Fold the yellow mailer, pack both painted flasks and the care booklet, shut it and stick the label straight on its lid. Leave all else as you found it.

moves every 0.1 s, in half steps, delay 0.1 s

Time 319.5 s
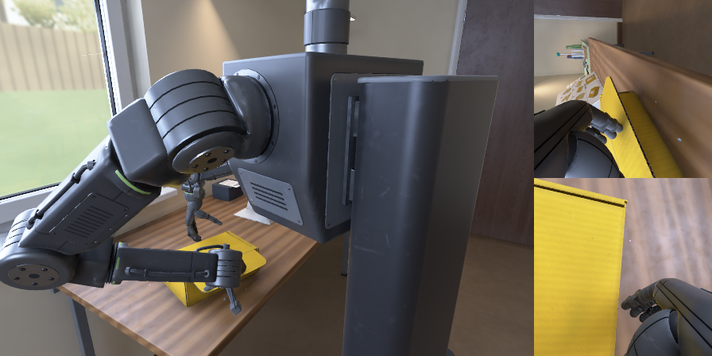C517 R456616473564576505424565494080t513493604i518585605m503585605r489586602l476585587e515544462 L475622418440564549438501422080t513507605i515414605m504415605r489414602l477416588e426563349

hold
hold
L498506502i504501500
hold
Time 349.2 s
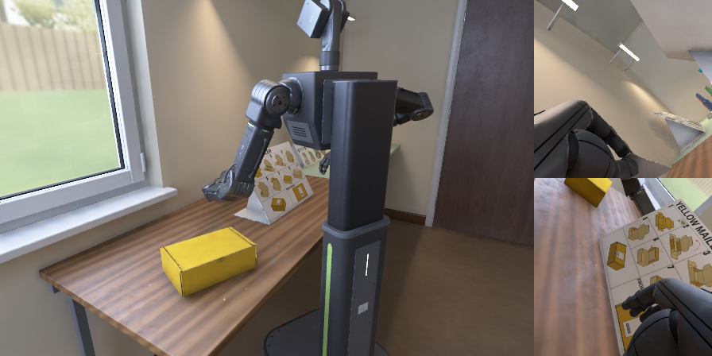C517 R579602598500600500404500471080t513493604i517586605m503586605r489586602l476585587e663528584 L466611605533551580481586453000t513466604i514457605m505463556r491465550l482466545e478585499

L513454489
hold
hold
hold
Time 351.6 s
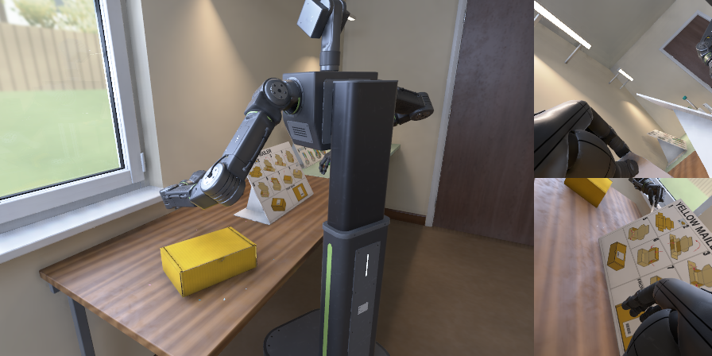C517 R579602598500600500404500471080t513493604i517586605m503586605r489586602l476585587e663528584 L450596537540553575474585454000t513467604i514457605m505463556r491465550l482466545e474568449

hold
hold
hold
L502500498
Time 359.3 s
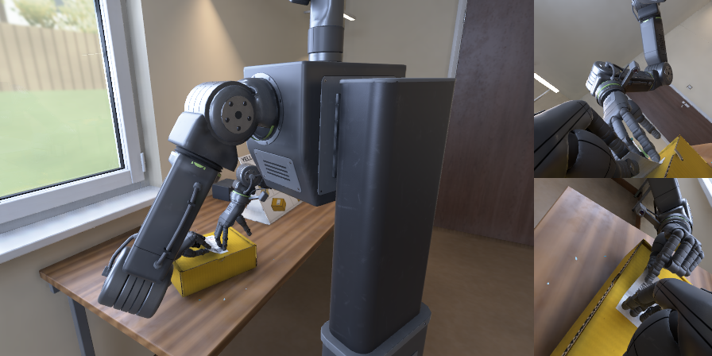C517 R480617461517598512419521445079t513493604i517586605m503585605r489586602l476585587e562572489 L460616448562553558460585466000t513467604i514458605m505463556r491465550l482466545e452580358

hold
hold
R504504502500498498500 L502498498500498500500
R504502502500496498500m501502501 L504498498500496500500
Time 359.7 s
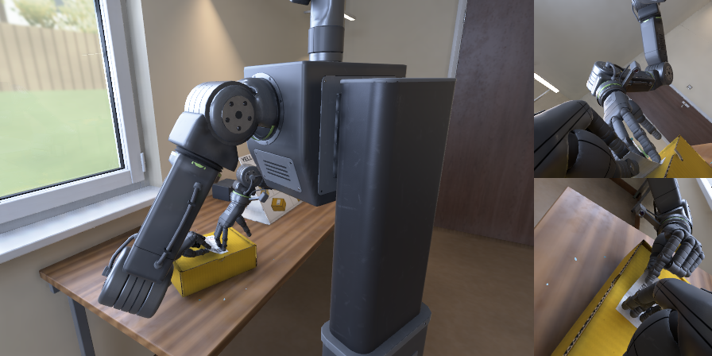C517 R480617461516598511419520445079t513493604i517586605m503584605r489586602l476585587e562572489 L460616448562553558460585466000t513467604i514458605m505463556r491465550l482466545e452580358

R502502504500494498500 L504498496500492500500
R502502504500492498500 L505498495500490500500
R502502502500492498500m500502501 L505500495500490500500
R502504502502492498500 L505498495500492500500
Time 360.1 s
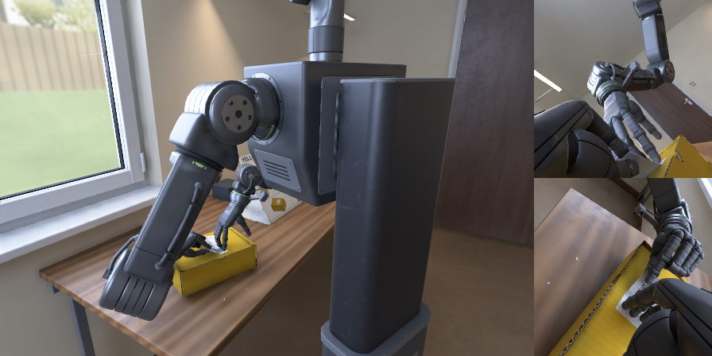C517 R480617462516598512421520442079t513493604i517586605m504585605r489586602l476585587e561571490 L461616448559553561461585464000t513467604i514458605m505463556r491465550l482466545e453580356

R502504502502494498500 L504500496500494500500
Rm500503500
hold
R502504500 L502498500
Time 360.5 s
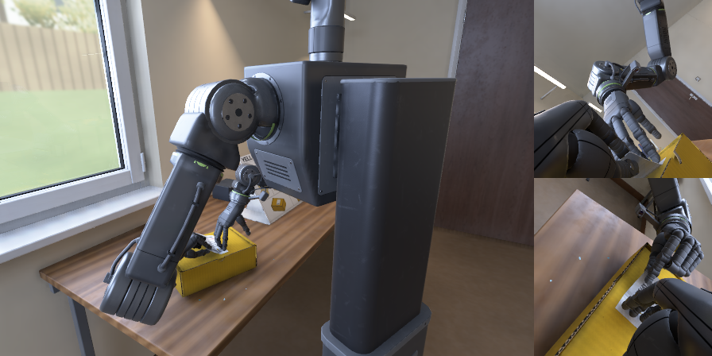C517 R479616462516598513423520439079t513493604i517586605m504585606r489586602l476585587e561571490 L461616447557553563462585463000t513467604i514457605m505463556r491465550l482466545e454580355

hold
hold
Rm499503500
Lt502496499i501503499
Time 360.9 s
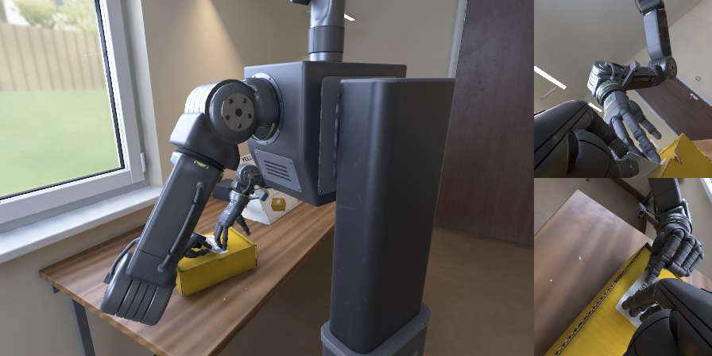C517 R479616462516598513423520439079t513493604i517586605m504585605r489586602l476585587e561571490 L461615448557553563462585463000t513467604i514457605m505463556r491465550l482466545e454580355

Lt500498500i500501500
R502506500m499504500 Lt500501500i500499500
Lt500502500
Lt500503500i499498500
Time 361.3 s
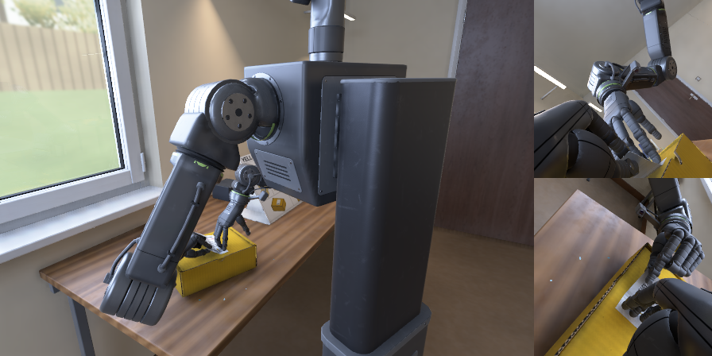C517 R479617462516598513423520439079t513493604i517586605m504585605r489586602l476585587e561571490 L461615447557553563462585463000t512468604i514457605m505463556r491465550l482466545e454580355

Li499496501
R504506500500500498500 L500500498t501505500i498487501m500500501r500500501l500500501
L493498489t501508500i499488500m500500504
Rm499505500 L484496480t501508500i499493499m500500505r500500503
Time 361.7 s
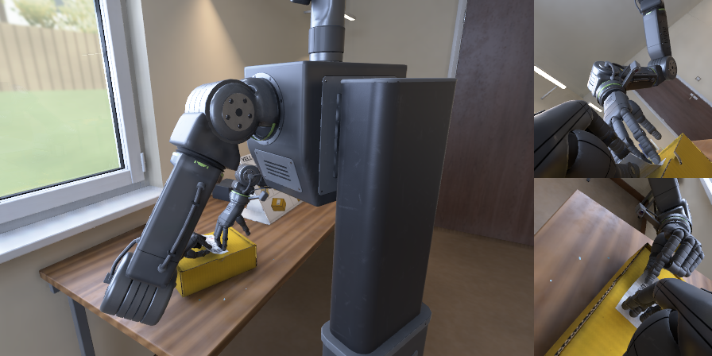C517 R479617462515598513423520439079t513494604i517586605m504585605r489586602l476585587e561571490 L461615447557553563462585463002t512472604i513452606m505463556r491465550l482466546e454580354

L475494471t501506499m500500504l500500501
L468488462t501502499l500500501
Rm499500501 L459474453t500498500m500500502r500500502l500500501
L450460444t499496500l500500501e473464457
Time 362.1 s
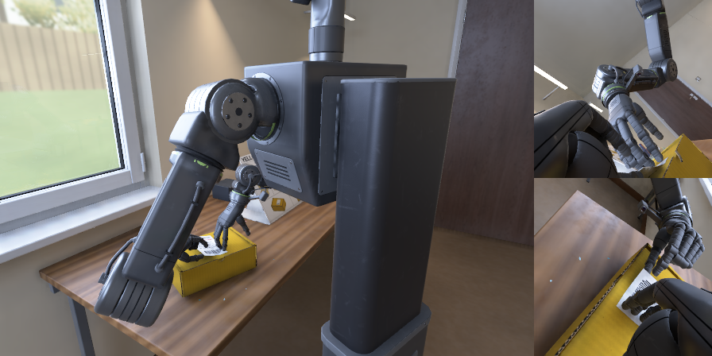C517 R479617462515598512423520439081t513494604i517586605m503588605r489586602l476585587e561571490 L457614443557553563462585463011t513479604i513447605m505463561r491465553l481466547e453578351

Rm500500501 L441448435500494500500l500500501
Rm500499501 L438442426500488500500t500497500r500500501l501500501
L435440420500482500500l501500501
Rm500498501 L433438418500478500500r500501501
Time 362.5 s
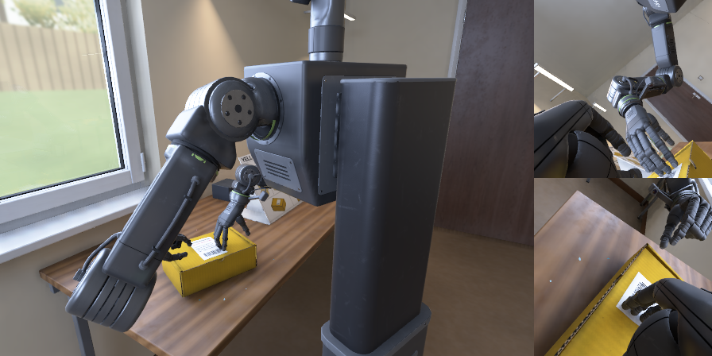C517 R479617462515598512423520439081t513494604i517586605m503588605r489586602l476585587e561571490 L446606432554553565464585461007t513474604i513447605m505463562r492465554l482466548e449570340

L431438417500476498500l500500501e503442426
L435440422500476498500e504444434
Rm500498501 L454456444502482500500e503460454
Rm500497501 L477476471502490500500l500501501
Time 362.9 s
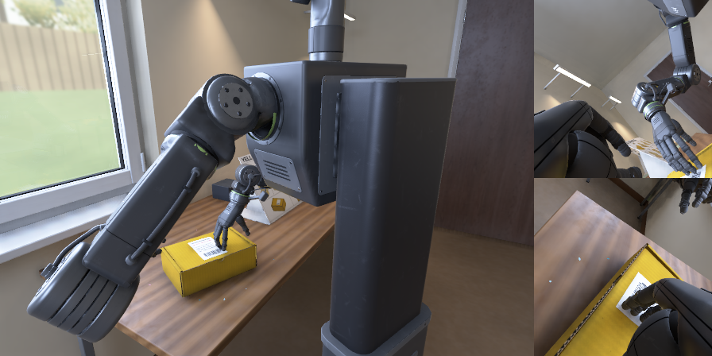C517 R479617462515598512423520439080t513494604i517586605m503588605r489586602l476585587e561571490 L434596418545554571469584456006t513474604i513447605m505463562r492466555l482466549e450561328

hold
L500498498
Rm501496501
hold
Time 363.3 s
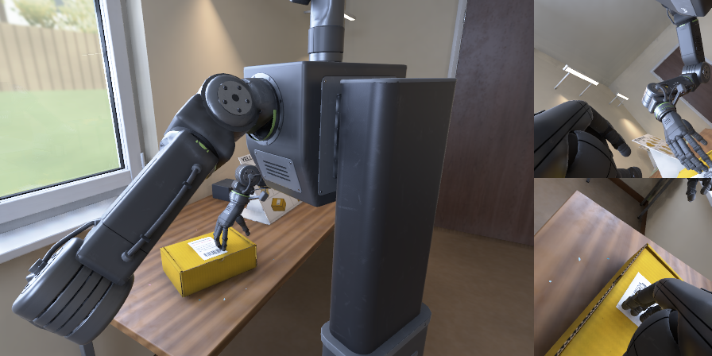C517 R479617462515598512423520439080t513494604i517586605m503587605r489586602l476585587e561571490 L432594416543553573471585456006t513474604i513447605m505463562r492466555l482467550e450560327

R506506503
R507506505m500495501
R509506507
R511506509
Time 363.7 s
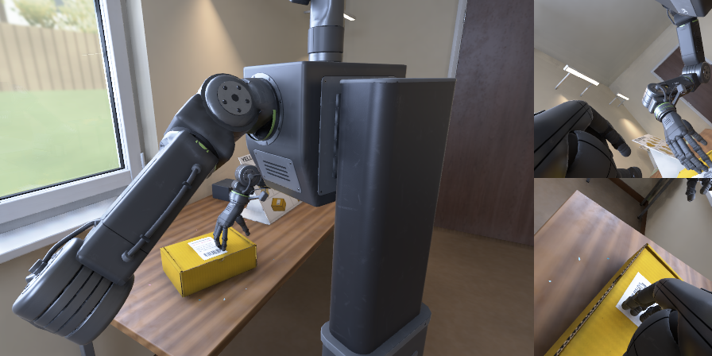C517 R479617462515598512423520439080t513494604i517586605m503588605r489586602l476585587e561571490 L432594416543553573471585456006t513474604i513447605m505463562r492466555l482467550e450560327

R509506509m500494501
R509506509
hold
Rm500494502
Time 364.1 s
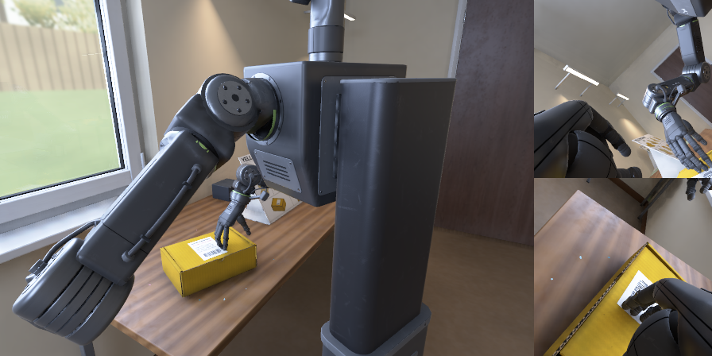C517 R480617463515598512423519439080t513494604i517586605m504587605r489586602l476585587e562571490 L432594416543553573471585456006t513474604i513447605m505463562r492466555l482467550e450560327

hold
hold
R489506491502504496500m500493502
R473506477
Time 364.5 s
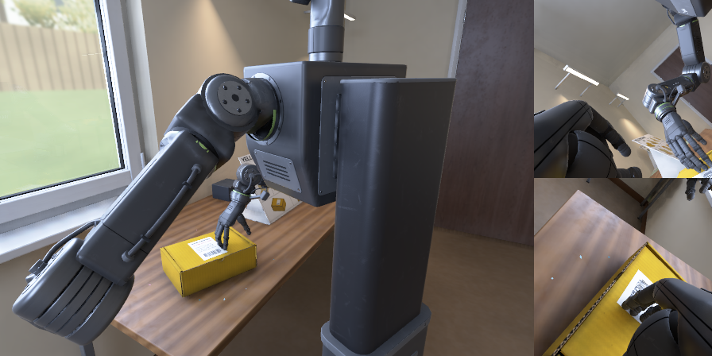C517 R480617463515598512423519439079t513494604i517586605m504585605r489586602l476585587e561571490 L432594416543553573471585456006t513474604i513447605m505463562r492466555l482467550e450560327

R458504463502506498500m499495501
R453504458500506498500
R449502456500508498500m499508500
R452502460m499510500
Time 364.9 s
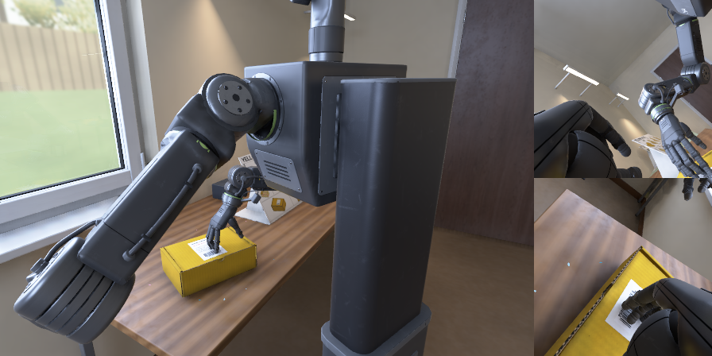C517 R473617458516598512422520441074t513494604i517586605m503574606r489586602l476585587e555572487 L432594416543553573471585456006t513474604i513447605m505463562r492466555l482467550e450560327

R458502483500506500500m500513500e455494485
R463502510m500514500e463480504
R466502530m500514499e468470518
R473502539m499514499e474472519
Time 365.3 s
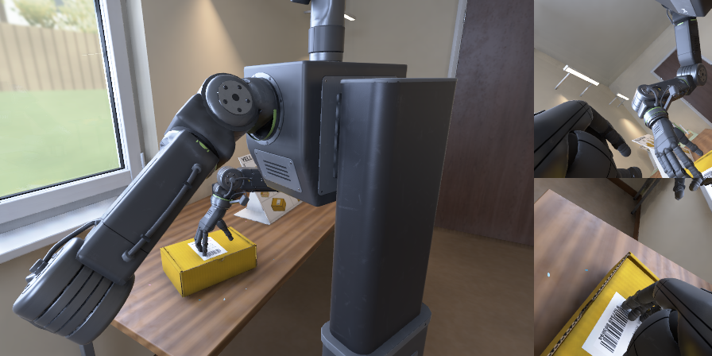C517 R465616456517598511420520443078t513494604i517586605m504583606r489586602l476585587e546570485 L433594416543553573471585456006t513474604i513447605m505463562r492466555l482467550e450560327

R495504542m499511499
R519504541502500498500m498508499
R540506541
R548504540m497498501
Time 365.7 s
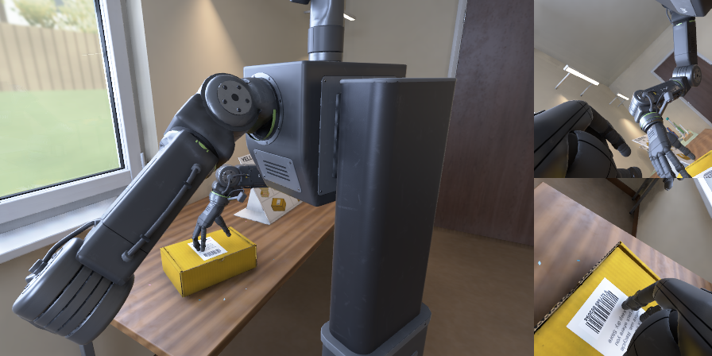C517 R465616462516598512420520443081t513494604i517586605m504597603r489586602l476585587e548568489 L432594416543553573471585456006t513474604i513447605m505463562r492466555l482467550e450560327

R552504538m498493502
R548504536m499490503
R526504539m500488503 L502498500
R501504542m500487503
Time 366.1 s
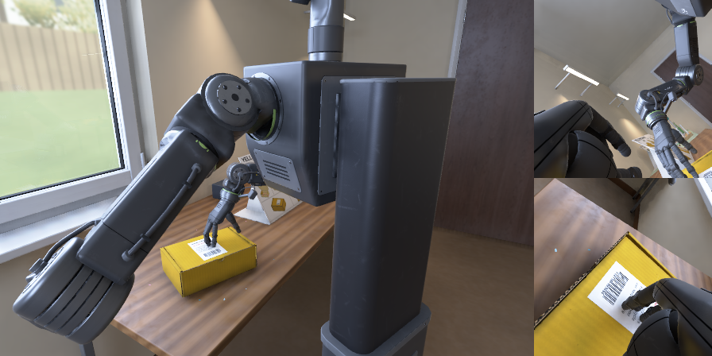C517 R472616467516598512420520443081t513494604i517586605m502595603r489586602l476585587e554568491 L432594416543553573471585456006t513474604i513447605m505463562r492466555l482467550e450560327

R483504546m500487502
R473504545m499489502
R465504524m499493501
R460502499
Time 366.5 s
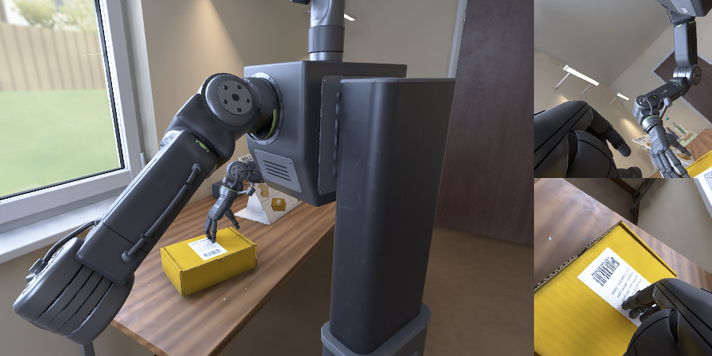C517 R468616474516598512420520443076t513494604i517586605m503579605r489586602l476585587e552565493 L432594416543553573471585456006t513474604i513447605m505463562r492466555l482467550e450560327

R456504479m499501501
R455502469m499506501
R454502466m500509501
R458502467m500512500
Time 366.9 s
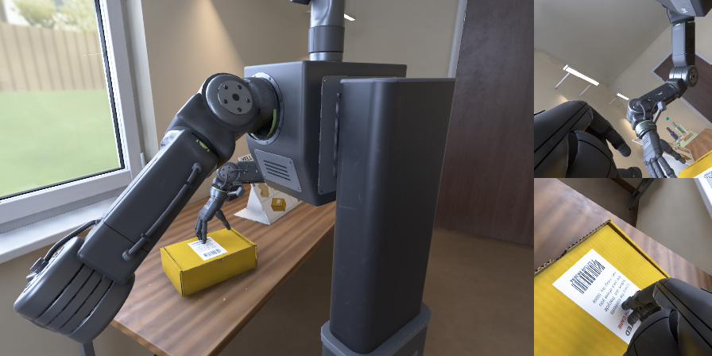C517 R461616471517598512420521443074t513493604i517585606m503575606r489586602l476585587e544565489 L432594416543553573471585456006t513474604i513447605m505463562r492466555l482467550e450560327

R471502476m500514500
Rm500515499
R496504496m501514499
Rm501514499
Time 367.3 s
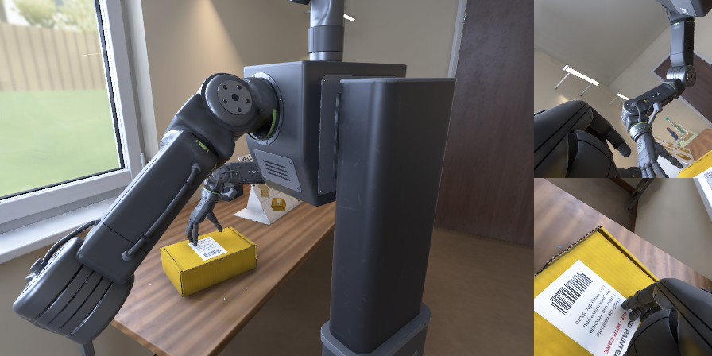C517 R456616468517598512420521443078t513493604i517585605m503582605r489586602l476585587e540565487 L432594416543553573471585456006t513474604i513447605m505463562r492466555l482467550e450560327

Rm501513499
hold
R508490499498502500500t500496499i500504499m500516498r501504500l500503499 L499498494500498500500t500507500i500494500
R518464500496504504500m500516498 L496496485500496500500t500512500i500488500
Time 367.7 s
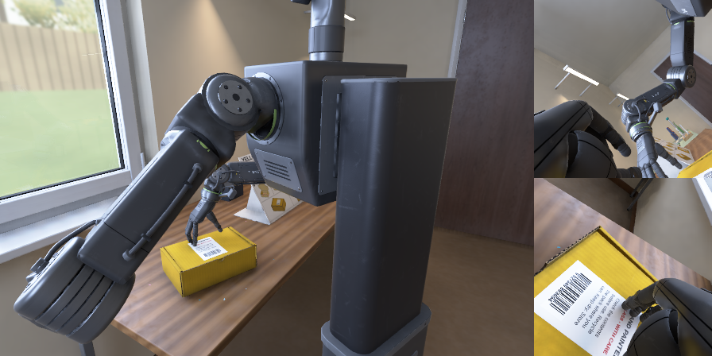C517 R457616468516598512420520444081t513493604i517586605m504590605r489587602l476586587e540565487 L432594416543553573471585456008t513475604i513446605m505463562r492466555l482467550e450560327

R548444506495506507500m500512497 L493494477500494500500t500517500i500483500
R585440514493508511500m500496501e595500547 L493492473500494500500t500518500i500482500
R618448522493508511500m500490502e627500549 L495492471500494500500t500518500i500482500
R634454526491510511500m500490502e644496545 L493492473500492500500t500517500i500485500
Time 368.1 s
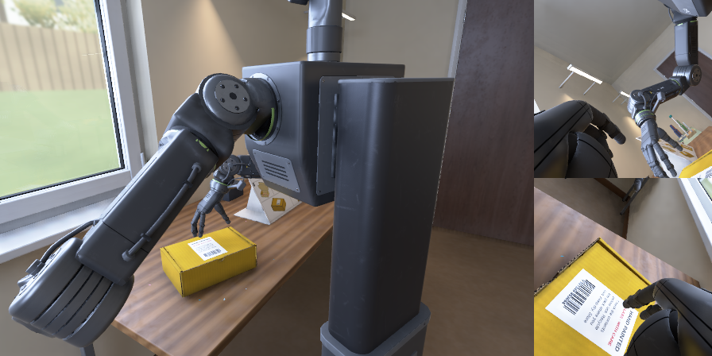C517 R467607469511599508417513446081t513490603i517588605m504595604r490590602l477587586e553565494 L430593412540553575473585455039t513496604i513424606m505463562r492466555l482467550e452558325

R638462524491510511500 L491492473500492500500t500515499i500487498
R640470522493512509500 L489494471500492500500
R641478520493512507500 L489494471500494500500
R645486517495512507500 L491494471500494500500
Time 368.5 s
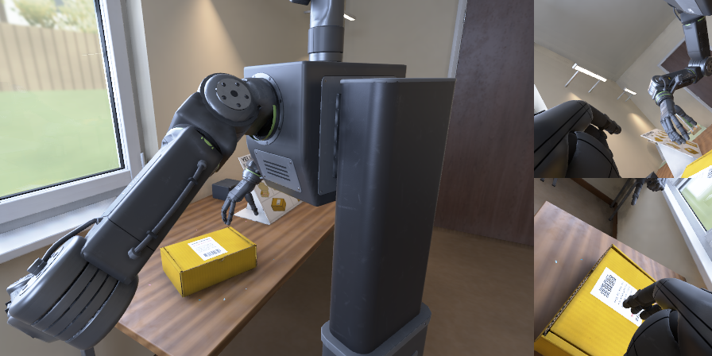C517 R490602473505600503413506452081t513490603i517588605m504590605r490590602l477587586e579563498 L428592407537553576475585454059t513510603i513415605m505463562r492466555l482467550e454557322

R645490515495512507500 L493494477500494500500
R645492515495512507500e662426489
R621492512496510504500 L501498494e498492496
R576494507
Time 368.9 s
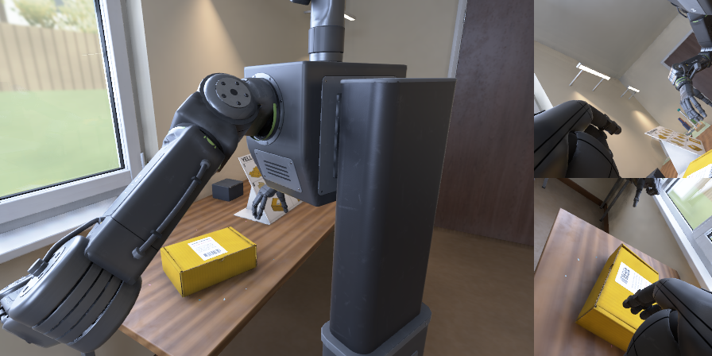C517 R513600475500600501409500458081t513490603i517588605m504590605r490590602l477587586e606553496 L427592404535553577476585453059t513510603i513415605m505463562r492466555l482467550e455556321

R534498502
hold
hold
hold
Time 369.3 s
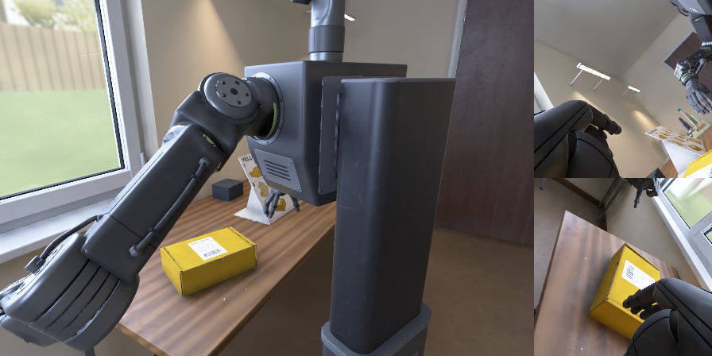C517 R516600476500600500409500459081t513490603i517588605m504590605r490590602l477587586e610550496 L427592404535553577476585453059t513510603i513415605m505463562r492466555l482467550e455555321

hold
hold
R504498500
L502498498
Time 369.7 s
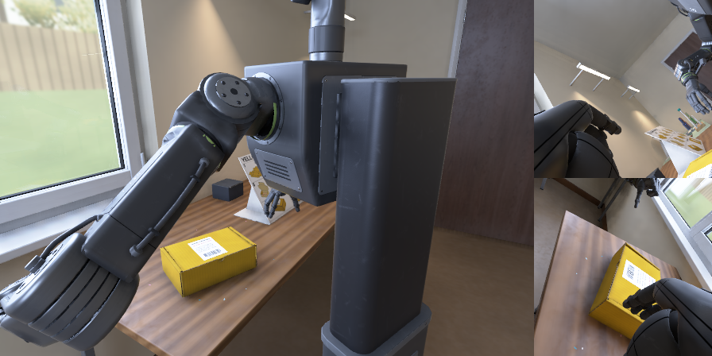C517 R517600476501600500409501459081t513490603i517588605m504590605r490590602l477587586e610550496 L427592404535553577476585453059t513510603i513415605m505463562r492466555l482467550e455555321

R504500500
R502500500
hold
hold
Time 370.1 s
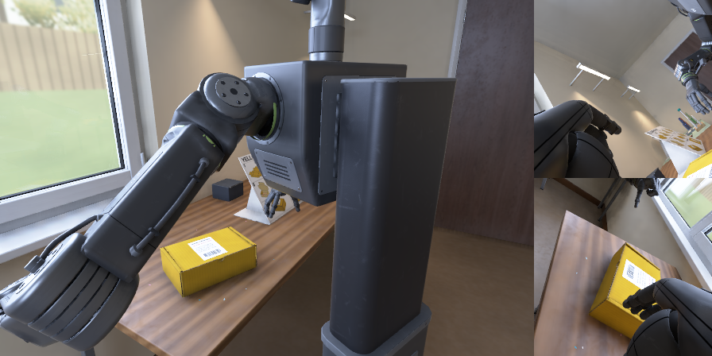C517 R517600476501600500409501459081t513490603i517588605m504590605r490590602l477587586e610550496 L427592404535553577476585453059t513510603i513415605m505463562r492466555l482467550e455555320

hold
hold
hold
hold
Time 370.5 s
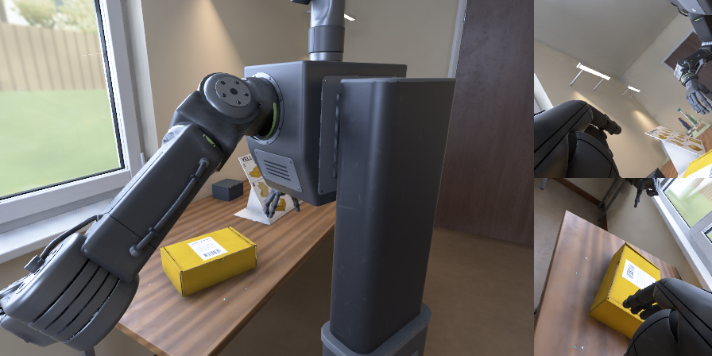C517 R517600476501600500409501459081t513490603i517588605m504590605r490590602l477587586e610550496 L427592404535553577476585453059t513510603i513415605m505463562r492466555l482467550e455555320

hold
hold
hold
hold
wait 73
done
